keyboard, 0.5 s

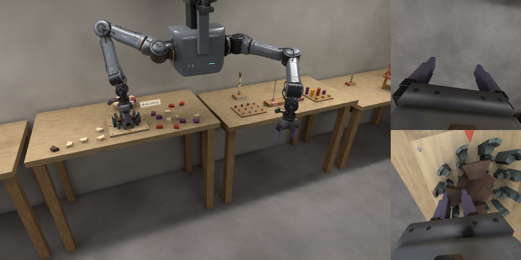R -458 856 1563, 0 100 0, -35 0 94, 29. L 492 842 1303, 0 100 0, 95 0 31, 94. Base. Camera 1782, -1 51 86, 100 2 0

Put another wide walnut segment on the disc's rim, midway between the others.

R> f2 z15
